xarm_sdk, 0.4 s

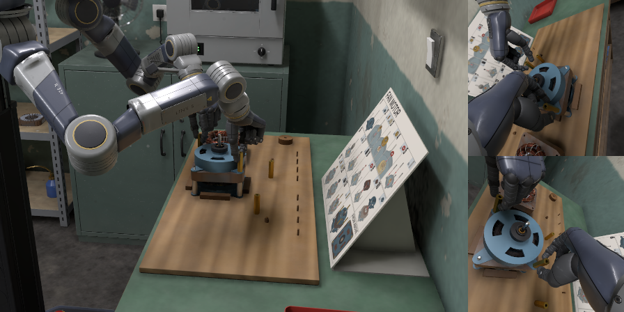R 548 -53 127, 0 -1 -100, 33 94 -1, 6, tips 15 32 124, 16 62 125, 7 45 64, -10 42 57, -22 41 52. L 434 54 127, 0 1 -100, -66 75 1, 8, tips 14 -30 124, 16 -63 125, 7 -43 69, -10 -41 60, -22 -40 54. Base. Camera 658 -1272 643, -9 92 -39, 99 11 2
right.set_servo_cartesian([547.7, -52.8, 126.6, -179.6, -0.1, 160.8])
right.set_gripper_position(56)
right.move_thumb(14.7, 31.8, 123.7)
right.move_index(15.7, 61.5, 124.6)
right.move_middle(6.8, 44.6, 64.1)
right.move_ring(-9.9, 41.9, 56.9)
right.move_little(-22.1, 40.6, 52.0)
left.set_servo_cartesian([434.1, 54.1, 126.9, 179.3, 0.3, -139.0])
left.set_gripper_position(68)
left.move_thumb(14.4, -30.1, 124.2)
left.move_index(15.6, -62.9, 124.9)
left.move_middle(6.8, -42.7, 68.8)
left.move_ring(-10.3, -40.6, 60.2)
left.move_little(-21.6, -39.8, 54.1)
base.move(0.0, 0.0, 0.0)

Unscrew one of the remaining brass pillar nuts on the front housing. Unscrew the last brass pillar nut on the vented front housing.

right.set_servo_cartesian([547.8, -52.4, 127.0, -179.8, 0.2, 113.1])
right.set_gripper_position(17)
right.move_thumb(14.6, 35.1, 124.3)
right.move_index(15.5, 59.3, 125.3)
right.move_middle(5.8, 43.6, 74.3)
right.move_ring(-9.9, 39.9, 66.2)
right.move_little(-21.1, 38.9, 59.2)
left.set_servo_cartesian([435.0, 54.9, 127.4, 179.8, -0.1, -186.8])
left.set_gripper_position(21)
left.move_thumb(15.4, -35.1, 124.2)
left.move_index(15.7, -60.6, 124.9)
left.move_middle(6.4, -43.6, 73.9)
left.move_ring(-10.3, -39.7, 65.8)
left.move_little(-21.5, -38.8, 59.8)
